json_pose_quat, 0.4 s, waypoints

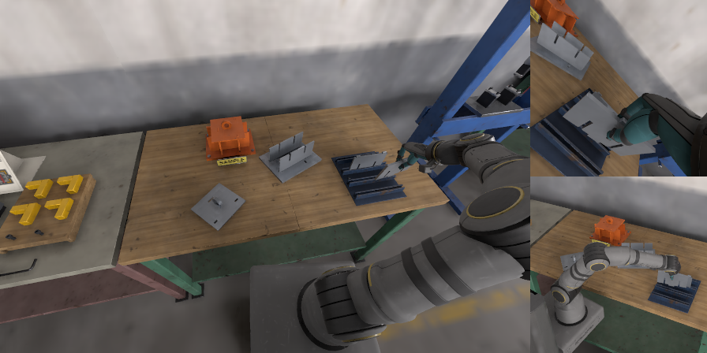R 443 -306 177, 8 1 -100, 99 15 8, 1, tips 12 31 105, 20 42 106, 5 45 105. Base. Camera 14 154 696, 61 -3 -79, -5 -100 0
{"arm": {"position": [0.443, -0.306, 0.177], "rotation": [0.026, 0.652, 0.757, 0.031], "gripper": 0.001, "thumb": [0.012, 0.031, 0.105], "index": [0.020, 0.042, 0.106], "middle": [0.005, 0.045, 0.105]}, "base": [0.000, 0.000, 0.000]}

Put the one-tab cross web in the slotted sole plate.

{"arm": {"position": [0.505, -0.182, 0.177], "rotation": [0.023, 0.802, 0.597, 0.016], "gripper": 0.000, "thumb": [0.016, 0.052, 0.097], "index": [0.019, 0.035, 0.103], "middle": [0.005, 0.039, 0.102]}}
